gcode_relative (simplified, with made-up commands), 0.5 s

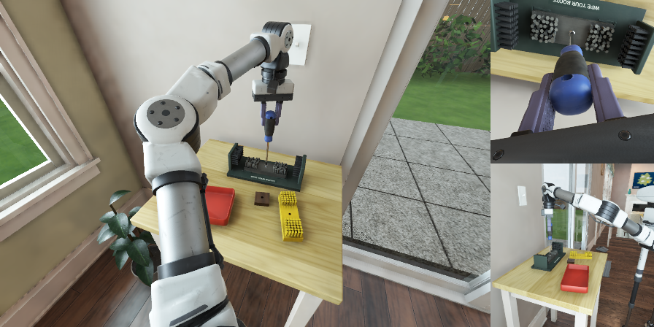R 792 -238 217, 1 0 -100, 15 99 0, 32. Base. Head -14 38. Camera 253 -21 503, 76 -19 -62, -25 -97 0

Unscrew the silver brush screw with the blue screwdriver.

G91 G1 X-1.2 Y2.4 Z0.5 A-0.1 B0.3 C62.5 S22.3
